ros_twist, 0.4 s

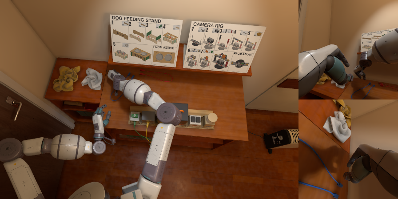R 1000 -310 836, 39 -47 -79, 78 62 1, 11, tips 21 36 153, 23 81 155, 9 54 93. L 686 -160 985, 70 -52 -49, -67 -25 -70, 17, tips 21 -32 153, 23 -84 155, 9 -54 93. Base. Camera 208 -285 2181, 36 -13 -93, -32 -95 1

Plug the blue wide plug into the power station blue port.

right_twist: {linear: {x: 0.020, y: -0.162, z: -0.015}, angular: {x: -0.23, y: -0.16, z: 0.03}}
right_gripper: {position: 0.012}
right_thumb: {thumb_x: 0.000, thumb_y: 0.000, thumb_z: 0.000}
right_index: {index_x: 0.000, index_y: 0.000, index_z: 0.000}
right_middle: {middle_x: 0.000, middle_y: 0.000, middle_z: 0.000}
left_twist: {linear: {x: -0.051, y: -0.086, z: -0.035}, angular: {x: 0.00, y: -0.26, z: -0.31}}
left_gripper: {position: 0.018}
left_thumb: {thumb_x: 0.000, thumb_y: 0.000, thumb_z: 0.000}
left_index: {index_x: 0.000, index_y: 0.000, index_z: 0.000}
left_middle: {middle_x: 0.000, middle_y: 0.000, middle_z: 0.000}
cmd_vel: {linear: {x: 0.000, y: 0.000}, angular: {z: 0.000}}
